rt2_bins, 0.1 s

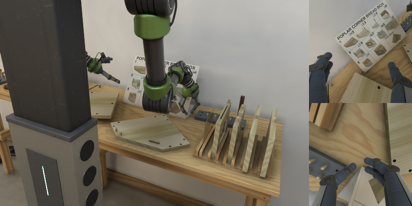R 572 -207 58, -1 -1 -100, -60 80 0, 18, tips 0 -18 146, 12 17 146, -12 17 146. L 501 206 233, 86 -33 -40, -50 -67 -54, 126, tips 0 75 145, 12 -74 147, -12 -74 147. Base. Camera -595 -559 654, 82 39 -42, 44 -90 2

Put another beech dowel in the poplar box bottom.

0 141 115 128 128 128 118 218 128 128 128 128 128 128 128 128 128 128 128 128 128 128 128 0 128 128 128 128 128 128 128 128 128 128 128 128
